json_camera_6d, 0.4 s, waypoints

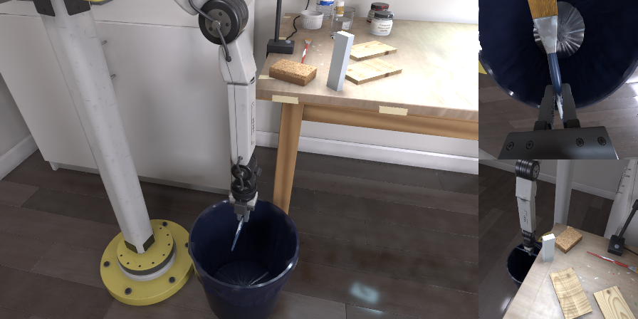R 11 163 890, -1 78 63, 96 18 -21, 10. Camera 1109, 0 -78 -63
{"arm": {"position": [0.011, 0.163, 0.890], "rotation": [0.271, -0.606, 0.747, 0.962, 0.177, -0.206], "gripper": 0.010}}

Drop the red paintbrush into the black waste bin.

{"arm": {"position": [0.012, 0.166, 0.890], "rotation": [0.270, -0.608, 0.746, 0.963, 0.171, -0.209], "gripper": 0.034}}
